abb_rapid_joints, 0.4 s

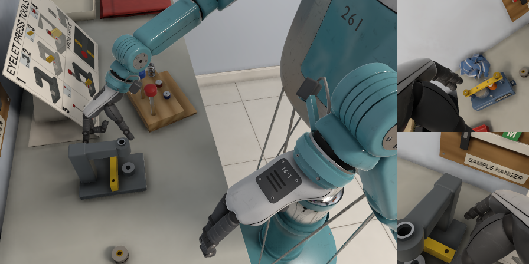R joints 19 34 -30 76 40 -40 42, 503 -275 96, 4 44 -90, 95 -28 -10, 67, tips 15 -9 124, 16 103 125, 6 44 78. L joints 18 -2 -22 134 -10 -115 16, 389 129 340, 0 0 -100, -100 0 0, 96, tips 15 12 123, 21 -106 124, 4 -106 125. Torso joints 490. Base. Camera 535 249 761, -29 -54 -79, -90 44 3
T_ROB_R: MoveAbsJ [18.7,34.5,-30.0,76.4,39.9,-39.5,41.8], vmax, fine, tool0;
T_ROB_R: g_MoveTo 67.2;
T_ROB_R: Set_thumb [15.3,-8.9,124.1];
T_ROB_R: Set_index [15.6,103.0,124.7];
T_ROB_R: Set_middle [5.9,43.6,77.8];
T_ROB_L: MoveAbsJ [17.6,-1.6,-22.1,134.4,-10.1,-115.1,15.9], vmax, fine, tool0;
T_ROB_L: g_MoveTo 96.0;
T_ROB_L: Set_thumb [15.2,12.0,123.1];
T_ROB_L: Set_index [21.2,-105.7,124.2];
T_ROB_L: Set_middle [4.1,-106.2,125.3];
Set_torso [490.3];
Set_base [0.0,0.0,0.0];

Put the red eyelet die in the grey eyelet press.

T_ROB_R: MoveAbsJ [18.5,35.0,-29.8,77.5,39.8,-40.5,42.3], vmax, fine, tool0;
T_ROB_R: g_MoveTo 63.6;
T_ROB_R: Set_thumb [15.5,-4.4,124.2];
T_ROB_R: Set_index [15.3,99.3,125.0];
T_ROB_R: Set_middle [6.2,43.7,74.8];
Set_base [0.1,0.0,0.0];
